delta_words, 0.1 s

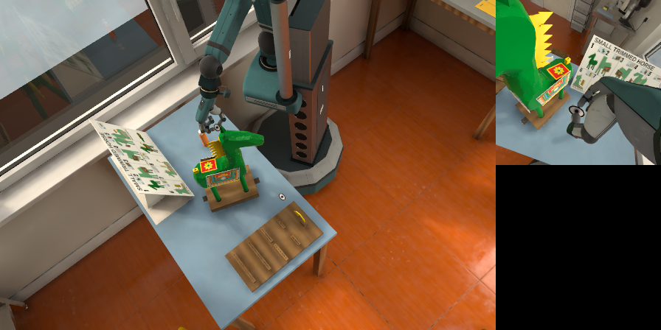R -274 1124 759, 33 93 -13, -84 24 -48, 8, tips 17 31 106, 18 63 108, 7 44 67. Base. Camera 2108, -13 88 47, 99 14 0

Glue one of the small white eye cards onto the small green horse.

R right 6 up 6 near 7 tipnear 5 cw 8 tipright 3 close 4t500503499i500498499m500500500 B500500500
